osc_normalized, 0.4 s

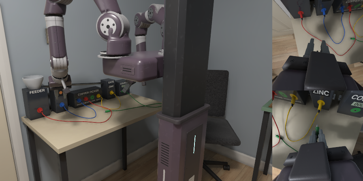R 460 -212 85, 50 24 -83, 42 -91 -1, 11. L 395 274 164, 54 -19 -82, -33 -94 0, 27. Base. Camera -561 684 455, 69 -68 -26, -70 -71 0

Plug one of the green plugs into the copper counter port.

[0.172, -0.471, -0.018, -0.001, 0.001, -0.422, 1.00, -0.001, -0.002, 0.001, 0.000, 0.000, 0.000, 0.44, 0.000, 0.000, 0.000]
